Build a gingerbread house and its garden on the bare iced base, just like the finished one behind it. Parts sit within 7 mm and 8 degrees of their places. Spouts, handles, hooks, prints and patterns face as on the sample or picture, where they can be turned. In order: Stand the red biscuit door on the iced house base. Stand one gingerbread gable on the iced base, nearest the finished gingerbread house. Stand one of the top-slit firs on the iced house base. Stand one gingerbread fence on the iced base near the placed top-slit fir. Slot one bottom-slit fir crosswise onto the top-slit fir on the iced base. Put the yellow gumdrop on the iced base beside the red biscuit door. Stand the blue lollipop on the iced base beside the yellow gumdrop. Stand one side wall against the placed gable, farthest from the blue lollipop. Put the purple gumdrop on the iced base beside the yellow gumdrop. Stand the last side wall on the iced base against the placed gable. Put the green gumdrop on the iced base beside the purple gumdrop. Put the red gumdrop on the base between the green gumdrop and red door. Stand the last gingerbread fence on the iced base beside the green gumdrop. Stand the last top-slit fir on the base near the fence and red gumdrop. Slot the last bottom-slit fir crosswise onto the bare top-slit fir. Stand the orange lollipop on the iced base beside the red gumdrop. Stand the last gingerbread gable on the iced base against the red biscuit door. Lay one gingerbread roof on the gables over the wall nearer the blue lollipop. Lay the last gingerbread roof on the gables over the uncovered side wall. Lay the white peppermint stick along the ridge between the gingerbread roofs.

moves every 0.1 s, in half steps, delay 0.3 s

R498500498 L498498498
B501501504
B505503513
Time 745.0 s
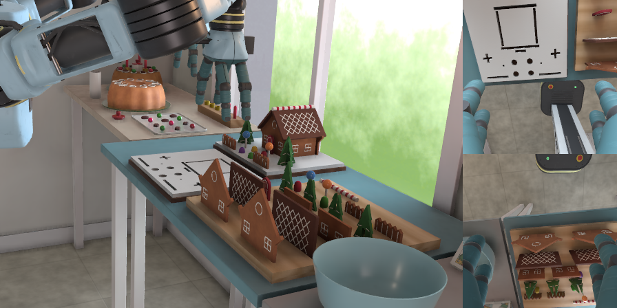C517 R498558508500600500461500592112t519434631i519566631m481566631r481434631e478515435 L479558613500600500539500408112t519566631i519434631m481434631r481566631e404514626

B511505527
B516508542
R501500508 B520511554
B524514564
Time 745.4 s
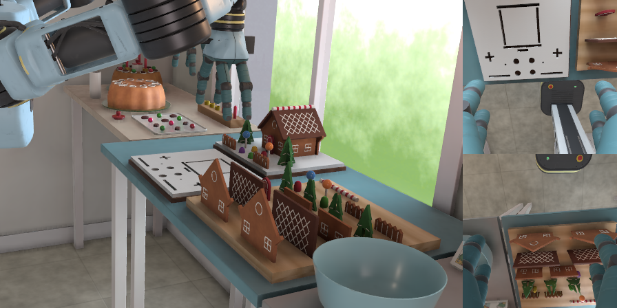C517 R499558511500600500459500591112t519434631i519566631m481566631r481434631e479516437 L477557615500600500541500409112t519566631i519434631m481434631r481566631e403514626

B527515572
B528516578
B529517580
B529517579
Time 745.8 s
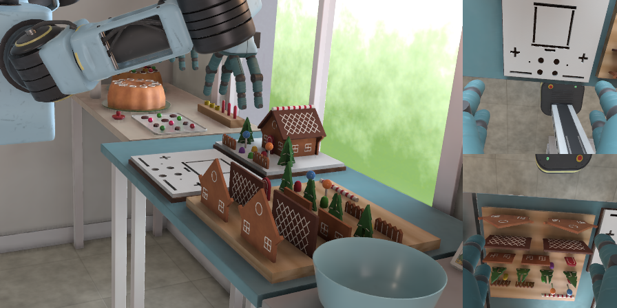C517 R503559539500600500445500584112t519434631i519566631m481566631r481434631e494515459 L465558638500600500555500416112t519566631i519434631m481434631r481566631e391514635

B528516576
B526515571
B523513563
B519511552
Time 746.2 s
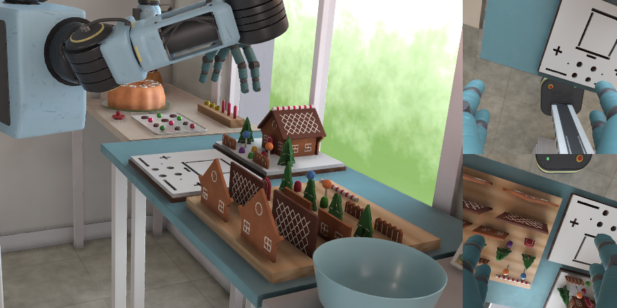C517 R501558577500600500428500569112t519434631i519566631m481566631r481434631e509515497 L442558665500600500572500431112t519566631i519434631m481434631r481566631e370514646

L498498494 B515508540
B510505526
B505502512
hold
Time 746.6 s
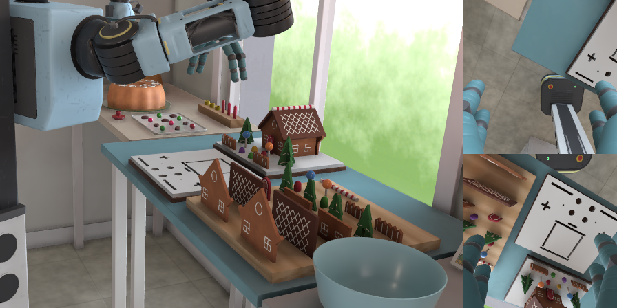C517 R493558605500600500417500556112t519434631i519566631m481566631r481434631e516515530 L420558682500600500583500444112t519566631i519434631m481434631r481566631e352514651

hold
hold
hold
hold
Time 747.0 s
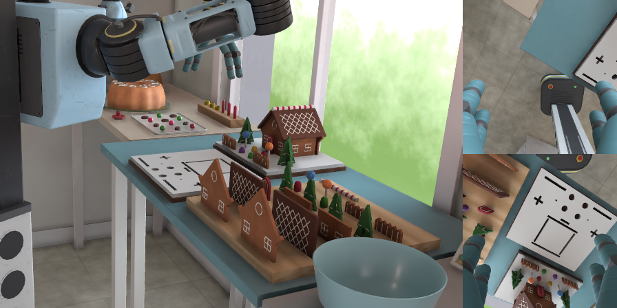C517 R492558610500600500415500553112t519434631i519566631m481566631r481434631e517515539 L416558684500600500585500447112t519566631i519434631m481434631r481566631e347514652

hold
hold
hold
R513500487500498500500t500504500i500496500m500496500r500504500 L498500494500494498500
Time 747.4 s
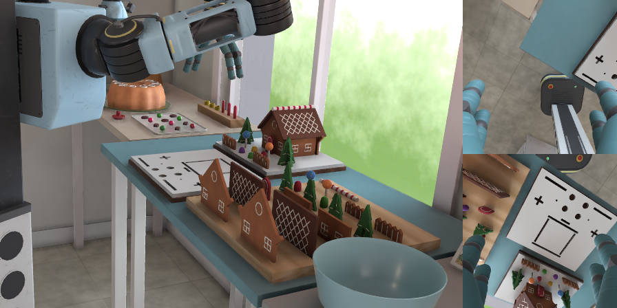C517 R492558610500600500416500553112t519434631i519566631m481566631r481434631e517515538 L416558685500600500585500447112t519566631i519434631m481434631r481566631e347514652

R527504480500492500500t500512500i500488500m500488500r500512500 L495504490500486496500
R540516471500480500500 L491508487497474492500
R544528469500468500500t500511500i500489500m500489500r500511500 L491512481495466490500
R546538467500460500500t500511499i500490499m500490499r500510499 L488514477495460488500
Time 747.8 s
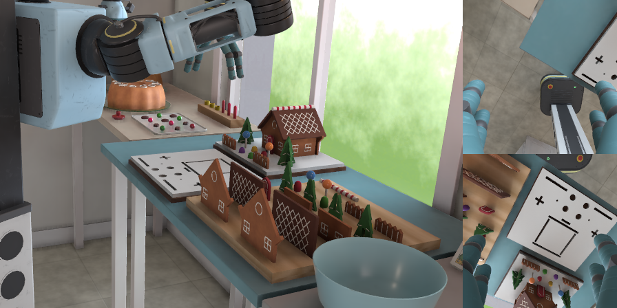C517 R493558609500600500415500553111t519436631i519564631m481564631r481436631e517516538 L416558684500600500585500448112t519566631i519434631m481434631r481566631e347514652

R546542469500456500500t500511500i500489500m500489500r500511500 L488516477493456488500
R546544469500456500500t500511500i500489500m500489500r500511500 L486514477493456488500
R544544469500454498500t500512500i500488500m500488500r500512500 L486514477491456489500
R544544467500456498500t500512500i500489500m500489500r500511500 L486514477491456489500
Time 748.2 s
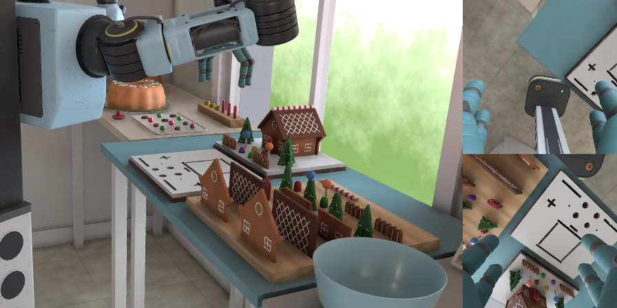C517 R500563604499600500407499536083t519451631i519550631m481550631r481450631e519520532 L415560681506600498594494466112t519566631i519434631m481434631r481566631e342515652

R544544469500456498500t500512500i500489500m500489500r500511500 L486516477489456489500
R544544469500456500500t500512500i500488500m500488500r500512500 L486516477489456489500
R544544469500454500500t500512500i500488500m500488500r500512500 L486516477487456489500
R544546469500454498500t500512500i500488500m500488500r500512500 L486516477487458489500
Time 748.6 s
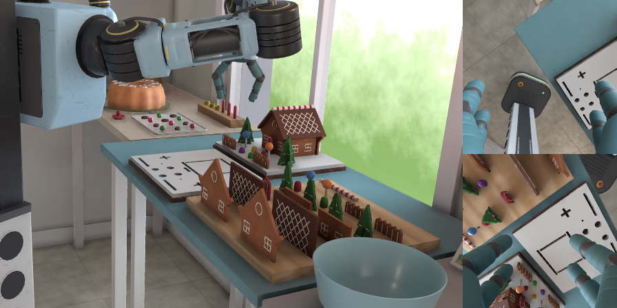C517 R508571599500600500401500510056t519465631i519538631m481538631r481462631e521525525 L413563678514599496599486493112t519566631i519434631m481434631r481566631e335518651

R540548471500454498500t500505500i500488500m500488500r500512500 L486516477487458489500e465510489
R538552473500456498500t500504500i500494500m500494500r500506500 L486514477485458489500
R534556473500458500500i500498499m500498499r500502499 L486514479485458489500
R532568476500464500500t500507498i500493497m500493497r500507497 L486516477483458489500
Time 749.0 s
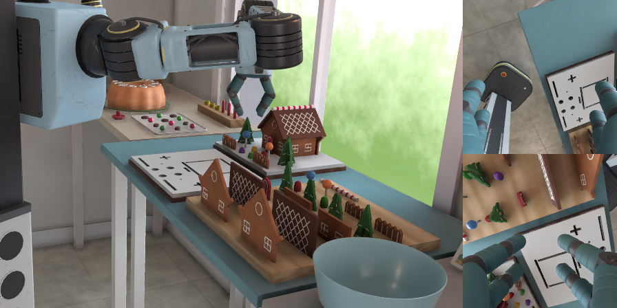C517 R516579594500600500401500483029t519479631i519525631m481525631r481475631e521530518 L411566674522597494596480520112t519566631i519434631m481434631r481566631e328521650

R530582478500472500500t500501500i500498500m500498500r500502500 L486516477483458491500
R525600482502482498500 L486516477481458491500
R519610487502492498500e500520498 L488516477481458491500
R509602489e500512506 L486516477479460491500
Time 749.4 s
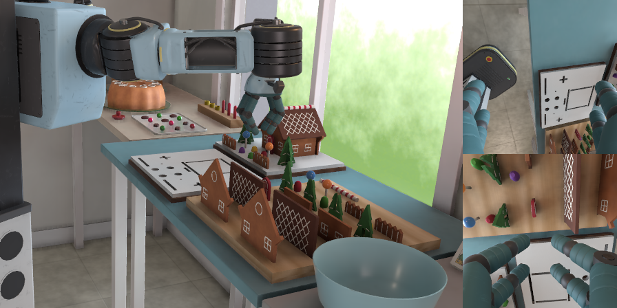C517 R522588590499600500408499462021t519482631i519520631m481520631r481480631e521533514 L409568671529595492588477542112t519566631i519434631m481434631r481566631e322523647

R504580496e503508512 L486516477479460491500
R498548498e503508510 L486516479479460491500
L486516477479460491500
L486516477477460492500
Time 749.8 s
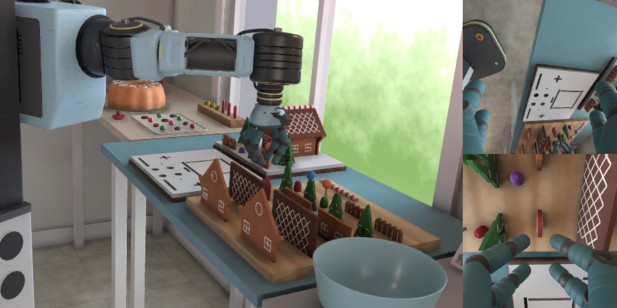C517 R526608588500600500411500455020t519482631i519518631m481518631r481482631e521537513 L407571666537592490571479567112t519566631i519434631m481434631r481566631e316526645

L486516477477462492500
L486514477475462494500
L488514479477466494500
L491512483482472495500
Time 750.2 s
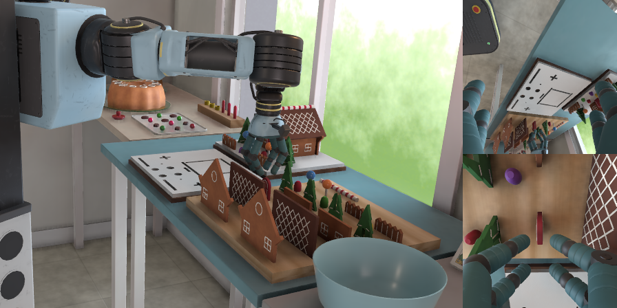C517 R526612588500600500411500455020t519482631i519518631m481518631r481482631e521538514 L405574663544589488551486585112t519566631i519434631m481434631r481566631e310530641

L493508488486480495500
L495504492
hold
hold
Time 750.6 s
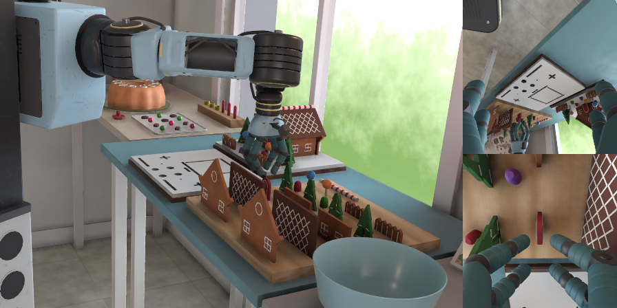C517 R526612588500600500411500455020t519482631i519518631m481518631r481482631e521538514 L404577659550586487533495594112t519566631i519434631m481434631r481566631e306534637

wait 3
R498498496 L498498496
hold
hold
L498498498
hold
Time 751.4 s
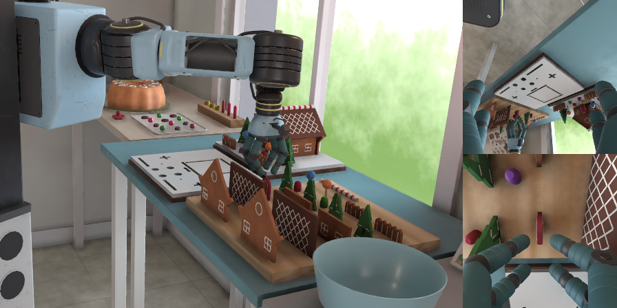C517 R526612588500600500411500455020t519482631i519518631m481518631r481482631e521538514 L403577659551585486530498595112t519566631i519434631m481434631r481566631e305535636

hold
R498518500
R498536502
R498544502
R498538500
R498524498
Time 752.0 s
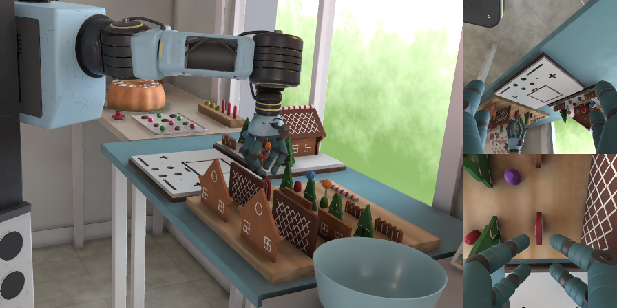C517 R526613588500600500411500455020t519482631i519518631m481518631r481482631e521538514 L403577659551585486530498595112t519566631i519434631m481434631r481566631e305535636

hold
R500502498500500500500
hold
hold
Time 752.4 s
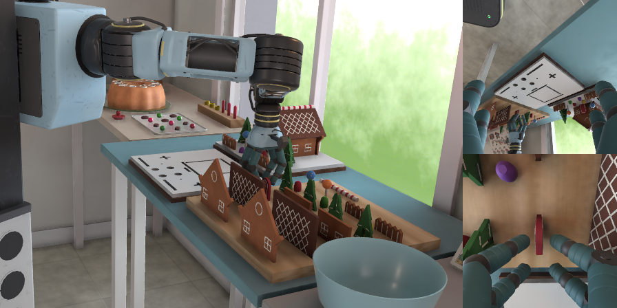C517 R525620588500600500411500455020t519482631i519518631m481518631r481482631e521540516 L403577659551585486530498595112t519566631i519434631m481434631r481566631e305535636

Rt500505500i500494500m500494500r500506500
hold
Rt500505500
Rt500505500i500494500m500494500r500506500
Rt500505500i500494500m500494500r500506500
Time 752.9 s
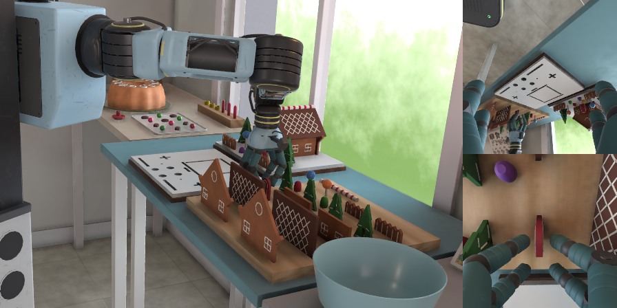C517 R525620588500600500411500455018t519483631i519518631m481518631r481482631e521540516 L403577659551585486530498595112t519566631i519434631m481434631r481566631e305535636

Rt500505500i500494500m500494500r500506500
Rt500501500i500499500m500494500r500506500
Rt500503498i500495497m500497498r500503498
Rt500507497i500489495m500492496r500508496
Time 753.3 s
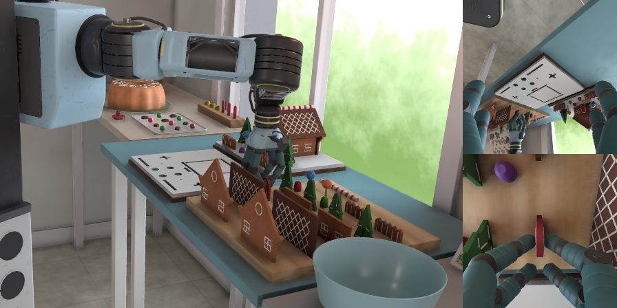C517 R525620588500600500411500455005t519489631i519511632m481510631r481489631e521540516 L403577659551585486530498595112t519566631i519434631m481434631r481566631e305535636

Rt500511495i500483492m500486492r500514492
R498496498t500511495i500483492m500486492r500514492
R498484500t500511495i500483492m500486493r500514493
R498468502
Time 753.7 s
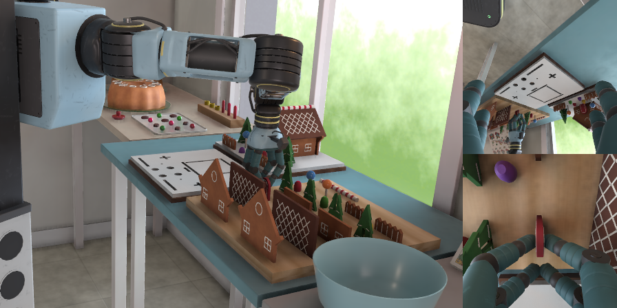C517 R525620588500600500411500455003t519490631i519510631m481507631r481493631e521540516 L403577659551585486530498595112t519566631i519434631m481434631r481566631e305535636

R490446507
R479434518
R453436540
R430450561
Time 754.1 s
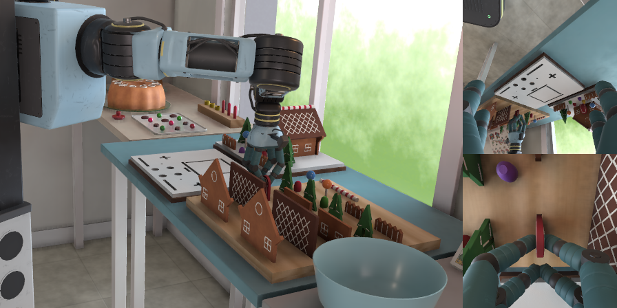C517 R525618588500600500411500455001t519491631i519509631m481505630r481494630e521539516 L403577659551585486530498595112t519566631i519434631m481434631r481566631e305535636

R411470577e504484582
R406486585e499486598
R404494585e492484607
R402498585
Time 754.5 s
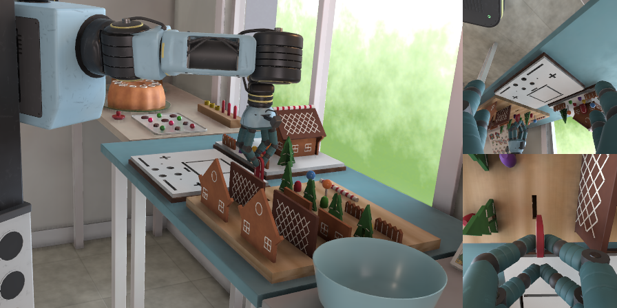C517 R519608594500600500411500455001t519491631i519509631m481506630r481494630e522537519 L403577659551585486530497595112t519566631i519434631m481434631r481566631e305535636

R402498585502498502500
R402500585
R402502585
R404504585
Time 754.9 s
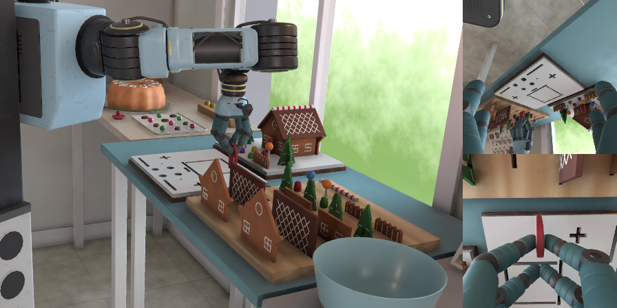C517 R505606607500600499411500455001t519491631i519509631m481506630r481494630e521534537 L403577659551585486530498595112t519566631i519434631m481434631r481566631e305535636

R410518581
R419532572502500500500
R443544548
R470546524
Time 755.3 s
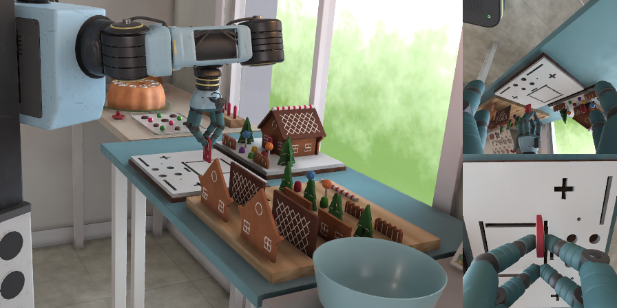C517 R486606624500600499411500454001t519491631i519509631m481506630r481494630e515535555 L403577659551585486530498595112t519566631i519434631m481434631r481566631e305535636

R490534507
hold
hold
hold
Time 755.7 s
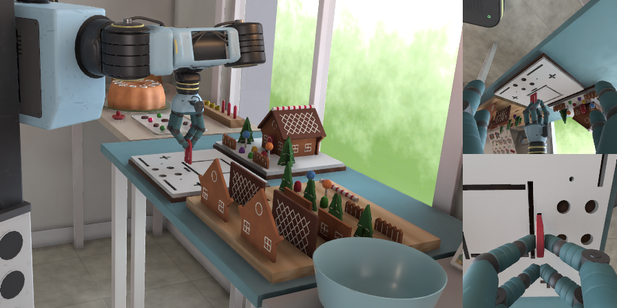C517 R475613634500600499411500454001t519491631i519509631m481506630r481494630e508538568 L403577659551585486530498595112t519566631i519434631m481434631r481566631e304535636

hold
hold
hold
R502500496
